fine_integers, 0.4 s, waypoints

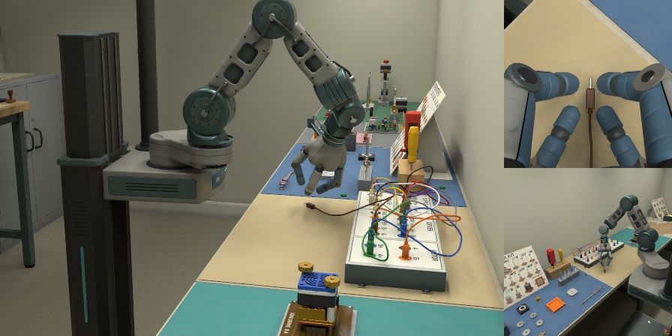R 418 35 68, -33 41 -85, 93 -3 -38, 32, tips 0 -26 157, 26 0 158, 0 26 157, -25 0 157. Base. Camera 492 -1611 525, -14 96 -24, 99 14 1
41811,3469,6849,-19267,-17217,-399,3241,0,-2551,15713,2555,0,15751,0,2589,15744,-2527,0,15722,0,0,0

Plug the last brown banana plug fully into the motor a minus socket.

41688,4080,2186,-19233,-17256,-399,2445,0,-2151,15713,2055,0,15751,0,2089,15744,-2127,0,15722,1,0,-7
